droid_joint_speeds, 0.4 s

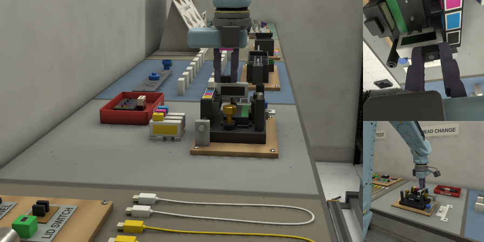R joints 5 9 5 116 -18 64 -107, 450 -7 957, 0 0 -100, 100 0 0, 18. Torso joints 399. Base. Camera 406 961 1141, 13 -95 -27, -99 -14 -1

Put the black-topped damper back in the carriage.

[0.00, 0.03, 0.00, 0.05, 0.03, -0.10, 0.03, 1.00, 0.000, 0.000, 0.000, 0.000]
